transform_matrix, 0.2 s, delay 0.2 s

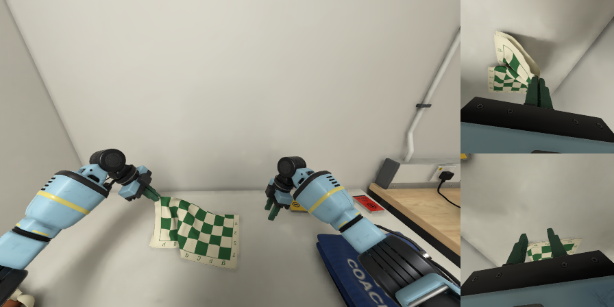R 621 -153 944, -1 25 -97, -100 -5 0, 40. L 636 284 1005, 25 -40 -88, 97 4 26, 2. Base. Head 0 25. Camera 176 0 1404, 91 0 -42, 0 -100 0
right matrix: 0.045 -0.999 -0.012 0.621 -0.967 -0.047 0.251 -0.153 -0.251 0.000 -0.968 0.944; gripper: 0.040
left matrix: 0.070 0.966 0.250 0.636 0.918 0.036 -0.396 0.284 -0.391 0.257 -0.884 1.005; gripper: 0.002
base: 0.000 0.000 0.000
head: 0.001 0.437

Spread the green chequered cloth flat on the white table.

right matrix: 0.045 -0.999 -0.012 0.621 -0.967 -0.047 0.250 -0.153 -0.251 0.000 -0.968 0.944
left matrix: 0.081 0.965 0.250 0.635 0.915 0.028 -0.404 0.292 -0.396 0.261 -0.880 1.006; gripper: 0.001
head: 0.000 0.440
